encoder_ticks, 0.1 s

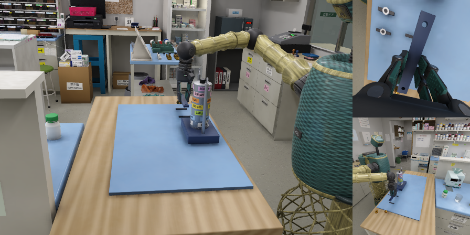R joints 140 70 44 117 -76 -85 -57, 614 -423 99, 1 1 -100, 99 11 1, 25. Torso joints 528. Base. Camera 707 1054 581, -4 -93 -37, -100 3 4
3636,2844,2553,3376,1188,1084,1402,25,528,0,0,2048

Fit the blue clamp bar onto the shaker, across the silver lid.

3662,2809,2579,3359,1239,1053,1413,15,527,0,0,2048
